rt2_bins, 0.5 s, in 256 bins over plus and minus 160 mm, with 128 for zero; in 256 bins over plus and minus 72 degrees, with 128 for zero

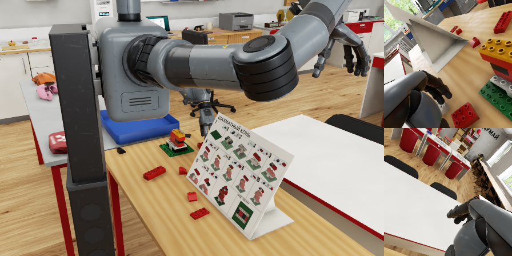R 553 -243 533, 1 0 -100, 100 0 1, 96, tips 17 -13 122, 29 106 123, 6 107 125, -18 107 121. L 429 422 56, 0 0 -100, -1 100 0, 57, tips 17 -10 124, 27 -83 125, 6 -84 125, -13 -40 67. Base. Camera -75 -977 760, 27 87 -40, 96 -30 0

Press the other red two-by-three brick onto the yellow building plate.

0 128 128 128 128 128 128 0 128 128 128 128 128 128 128 128 128 128 128 128 120 128 105 128 128 129 142 128 122 128 128 134 128 128 135 128 128 128 128 128 128 128
